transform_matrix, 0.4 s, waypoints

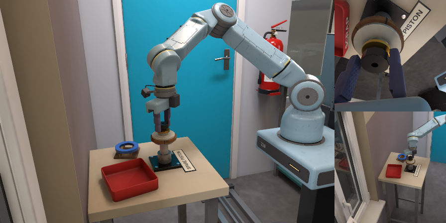R 591 26 135, 0 1 -100, -72 -69 0, 43. Camera 774 805 442, -22 -92 -32, -97 25 -4
matrix: 0.689 -0.724 0.000 0.591 -0.724 -0.689 0.007 0.026 -0.005 -0.004 -1.000 0.135; gripper: 0.043

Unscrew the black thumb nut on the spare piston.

matrix: -0.005 -1.000 0.003 0.585 -1.000 0.005 0.005 0.039 -0.005 -0.003 -1.000 0.135
